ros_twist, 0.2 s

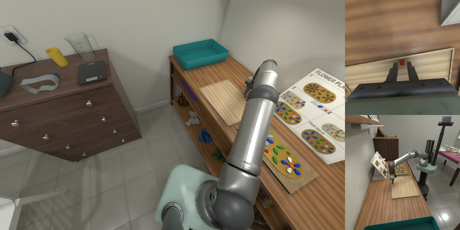R 749 -98 37, 0 0 -100, -77 -64 0, 25. Base. Camera -1 177 641, 52 21 -82, 38 -93 0

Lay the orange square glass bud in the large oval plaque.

twist: {linear: {x: -0.006, y: 0.004, z: -0.020}, angular: {x: 0.00, y: 0.00, z: 0.04}}
gripper: {position: 0.025}
cmd_vel: {linear: {x: 0.000, y: 0.000}, angular: {z: 0.00}}
